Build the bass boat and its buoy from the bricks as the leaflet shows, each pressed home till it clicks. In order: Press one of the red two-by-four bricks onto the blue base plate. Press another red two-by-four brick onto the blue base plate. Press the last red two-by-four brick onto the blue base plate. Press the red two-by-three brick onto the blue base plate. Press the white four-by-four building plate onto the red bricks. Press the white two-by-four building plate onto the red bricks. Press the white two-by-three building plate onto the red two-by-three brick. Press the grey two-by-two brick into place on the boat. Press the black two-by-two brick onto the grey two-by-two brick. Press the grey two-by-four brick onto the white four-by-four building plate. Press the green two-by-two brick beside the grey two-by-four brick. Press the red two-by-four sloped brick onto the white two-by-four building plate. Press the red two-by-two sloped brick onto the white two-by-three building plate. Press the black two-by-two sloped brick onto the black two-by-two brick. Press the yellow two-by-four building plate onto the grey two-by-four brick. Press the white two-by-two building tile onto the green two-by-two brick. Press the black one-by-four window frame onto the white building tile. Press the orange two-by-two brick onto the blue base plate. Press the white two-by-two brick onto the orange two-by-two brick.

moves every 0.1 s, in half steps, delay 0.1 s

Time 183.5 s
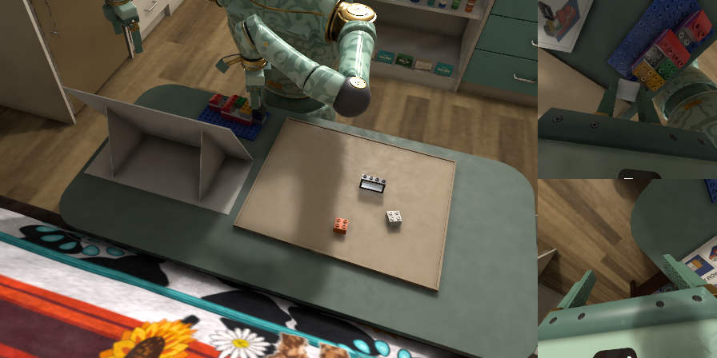C550 R406694545500600500564500423110e386660611 L496711503500600500498500600031e549671459

L468510553500538500500
L471514550500538500500
L479524539501534501500
L485530527501526501500
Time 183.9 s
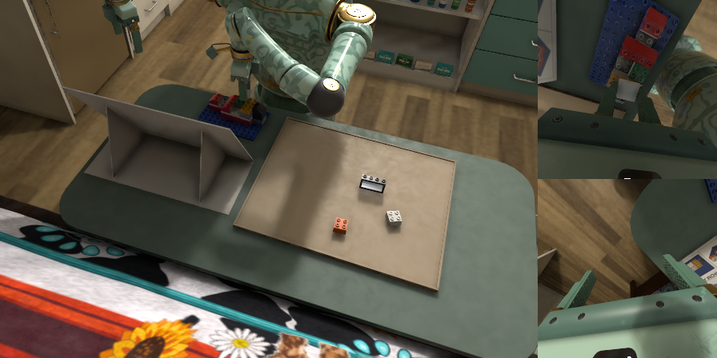C550 R406694545500600500564500423110e386660611 L489714513501600499527500596031e537676463

L493522516501514501500
L499506504500506500500
hold
L501498501
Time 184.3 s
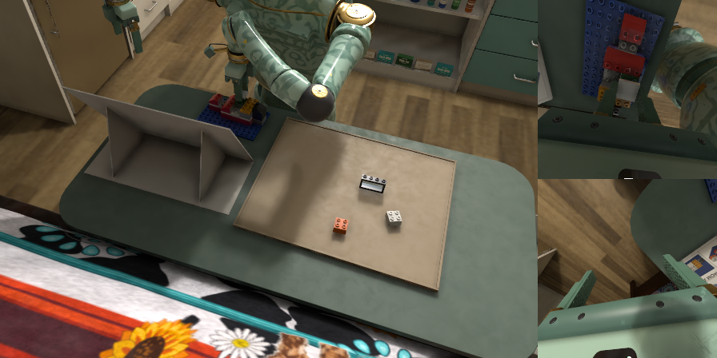C550 R406694545500600500564500423110e386660611 L487717516500600500536500593031e535679464

L501500501
L500506503500498500500
L499512504
L499516504
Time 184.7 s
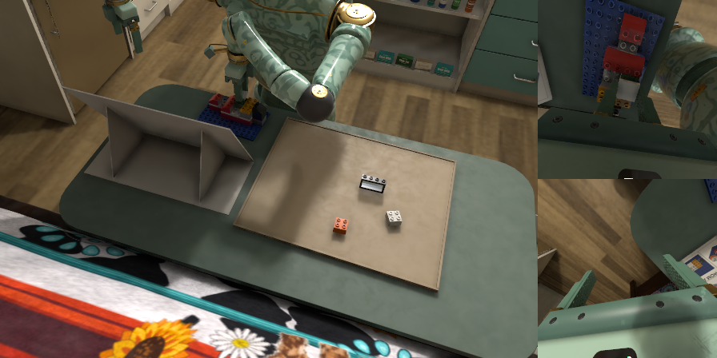C550 R406694545500600500564500423110e386660611 L487719516501600500535500594031e535680465

L501516501
L503510500
L503504500
L501504501
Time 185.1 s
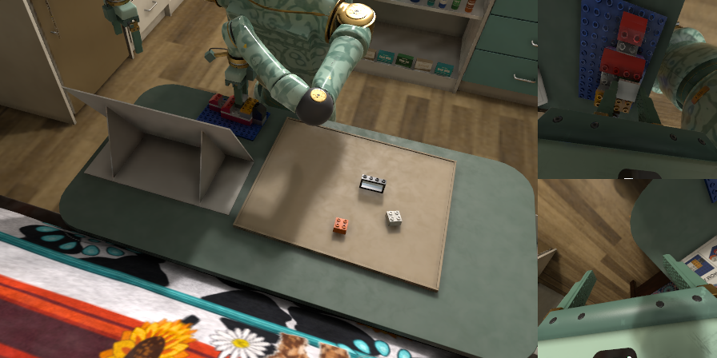C550 R406694545500600500564500423110e386660611 L487721516501600500535500594031e535683465

L501506501
hold
hold
L501502501
L501500501503502500500
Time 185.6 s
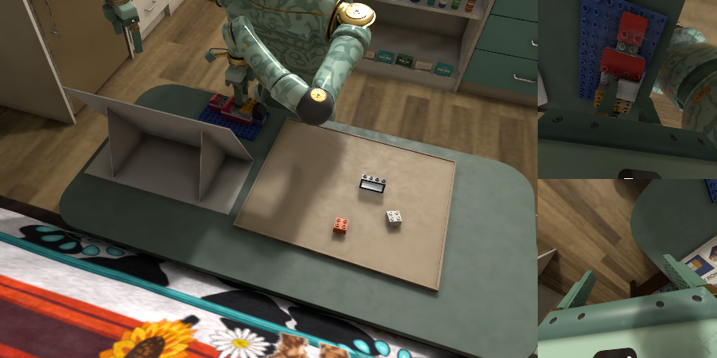C550 R406694545500600500564500423110e386660611 L487722516500600500535500594031e535683465

L501502501
L501504501
L501506501
hold
hold
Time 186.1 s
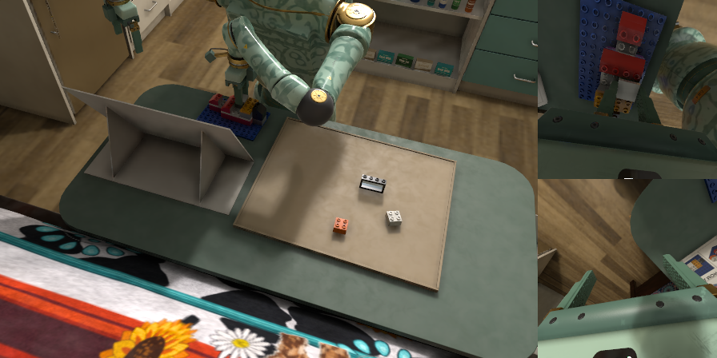C550 R406694545500600500564500423110e386660611 L487722516500600500536500593031e535683465

L501500501
L501496501
hold
hold
L500502503
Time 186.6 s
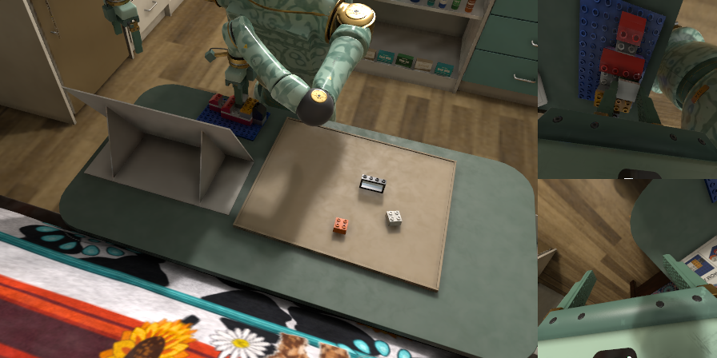C550 R406694545500600500564500423110e386660611 L488721517500600501536499593031e535683465

L501508501
L500506500
hold
hold
L500500500
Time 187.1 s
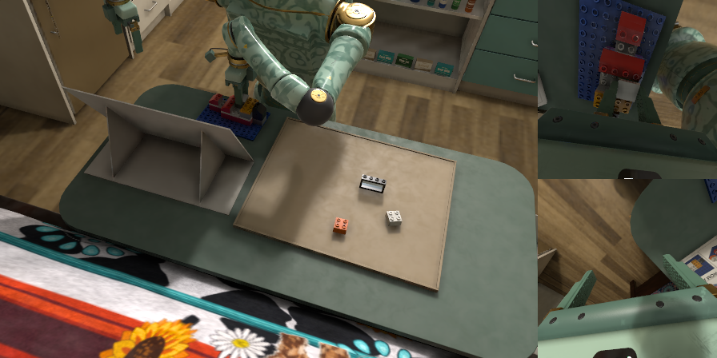C550 R406694546500600500564500423110e386660611 L487722517501600501536499593031e535683465

L500496500500500500500
hold
hold
L500502500
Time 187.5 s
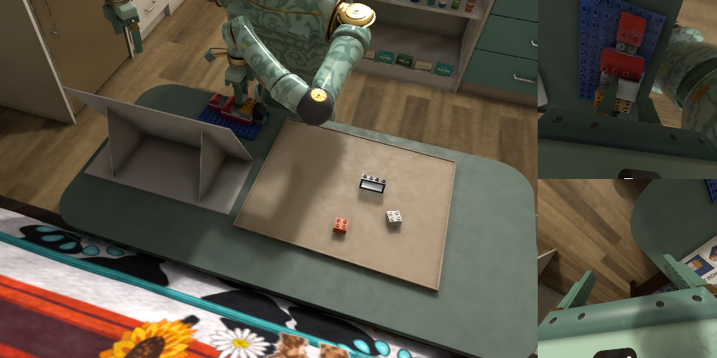C550 R406694545500600500564500423110e386660611 L487721517501600501536499593031e535683465

L500506500
L501506501e500512503
Le500512503
hold
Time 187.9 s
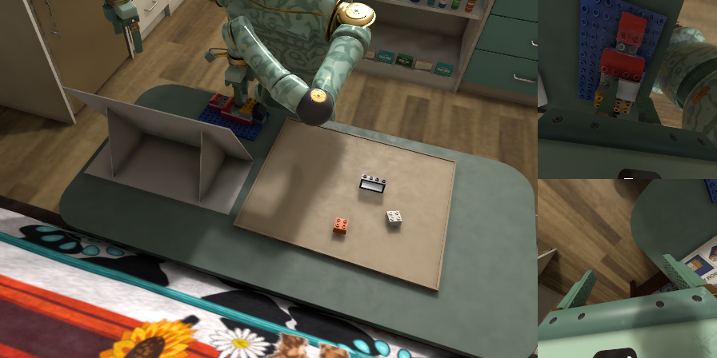C550 R406694546500600500564500423110e386660611 L487722516500600500536500593031e535684465

hold
L501510501501500501500
L501516501503500503500
L501518501
L501520501
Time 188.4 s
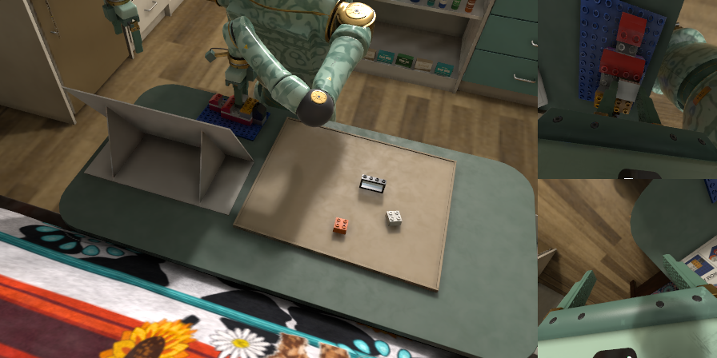C550 R406694546500600500564500423110e386660611 L487722516499600500536500593031e535685465

hold
hold
L501512501
L501506501
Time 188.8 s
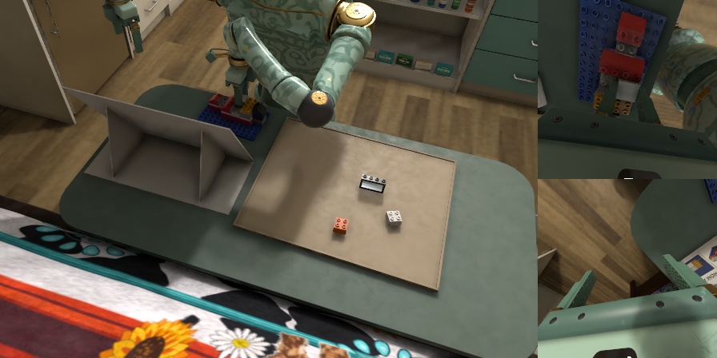C550 R406694546500600500564500423110e386660611 L487722517499600500536500593031e535685465

L501504501
hold
L501504501500500500500
hold
L501504501500500500511
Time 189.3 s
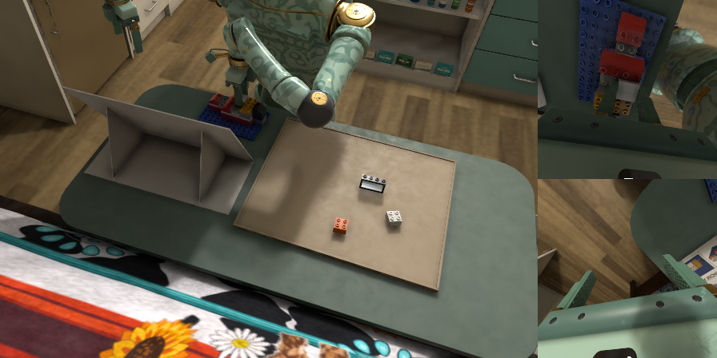C550 R406694545500600500564500423110e386660611 L487722517499600500536500593031e535685465

hold
hold
hold
L500496500
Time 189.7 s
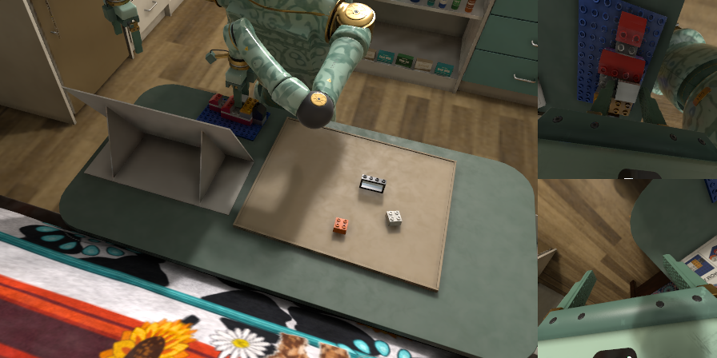C550 R406694545500600500564500423110e386660611 L487723517499600501536500593042e535685465

L500480500
L500464500
L503472500
L503492500
